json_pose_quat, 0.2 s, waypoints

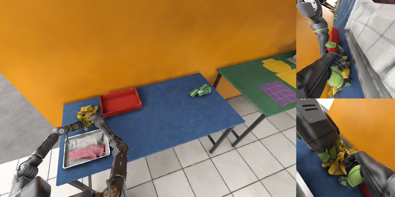R 732 -82 825, 28 14 -95, 88 37 31, 40, tips 15 20 124, 21 75 125, 4 74 125, -12 75 122, -28 77 109. L 694 16 821, 50 -3 -87, -11 99 -10, 36, tips 15 -21 124, 21 -73 126, 4 -72 125, -13 -73 122, -28 -75 110. Base. Camera -91 -360 1909, 64 -19 -74, -30 -95 -2
{"right": {"position": [0.732, -0.082, 0.825], "rotation": [0.080, 0.544, 0.824, 0.136], "gripper": 0.040, "thumb": [0.015, 0.020, 0.124], "index": [0.021, 0.075, 0.125], "middle": [0.004, 0.074, 0.125], "ring": [-0.012, 0.075, 0.122], "little": [-0.028, 0.077, 0.109]}, "left": {"position": [0.694, 0.016, 0.821], "rotation": [0.255, -0.069, 0.964, -0.036], "gripper": 0.036, "thumb": [0.015, -0.021, 0.124], "index": [0.021, -0.073, 0.126], "middle": [0.004, -0.072, 0.125], "ring": [-0.013, -0.073, 0.122], "little": [-0.028, -0.075, 0.110]}, "base": [0.000, 0.000, 0.000]}

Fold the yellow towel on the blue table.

{"right": {"position": [0.732, -0.082, 0.824], "gripper": 0.033, "thumb": [0.015, 0.023, 0.124], "index": [0.021, 0.071, 0.125], "middle": [0.004, 0.070, 0.125], "ring": [-0.012, 0.069, 0.122], "little": [-0.028, 0.072, 0.109]}, "left": {"position": [0.695, 0.016, 0.820], "gripper": 0.027, "thumb": [0.015, -0.025, 0.124], "index": [0.021, -0.068, 0.125], "middle": [0.004, -0.068, 0.125], "ring": [-0.013, -0.069, 0.122], "little": [-0.028, -0.072, 0.109]}}
